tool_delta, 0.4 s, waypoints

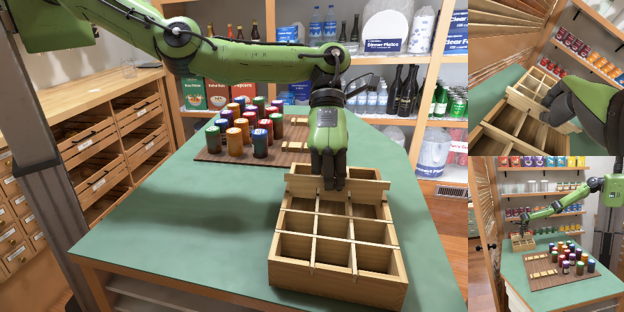R 160 304 452, 3 100 -7, -31 -6 -95, 0, tips 16 38 124, 24 53 125, 6 53 125, -10 41 58. Base. Camera 1293, -4 46 89, 100 8 0

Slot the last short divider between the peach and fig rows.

R500499514500500500500t503518493i497490496m499491496r500500500 B500500500
